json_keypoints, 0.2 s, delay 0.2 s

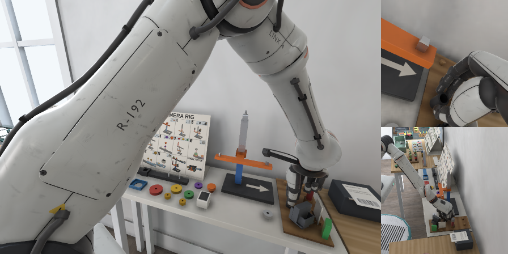R 700 -165 49, 0 0 -100, 100 10 0, 23, tips 21 43 177, 34 88 178, 9 87 178, -14 57 94, -30 55 84. Camera 74 -211 481, 72 62 -31, 65 -76 1
{"arm": {"points": [699.4, -165.3, 168.9, 678.4, -167.5, 48.9, 721.3, -163.3, 49.0], "thumb": [21.2, 43.2, 176.8], "index": [33.7, 88.0, 178.0], "middle": [8.7, 87.2, 177.9], "ring": [-14.0, 56.9, 94.1], "little": [-30.0, 55.5, 84.4]}}

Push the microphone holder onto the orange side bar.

{"arm": {"points": [699.4, -165.3, 168.7, 687.6, -166.6, 48.7, 712.0, -164.2, 48.8], "thumb": [22.4, 62.2, 171.5], "index": [32.6, 79.9, 175.8], "middle": [8.7, 81.1, 175.0], "ring": [-14.0, 56.9, 90.0], "little": [-29.0, 55.5, 80.4]}}
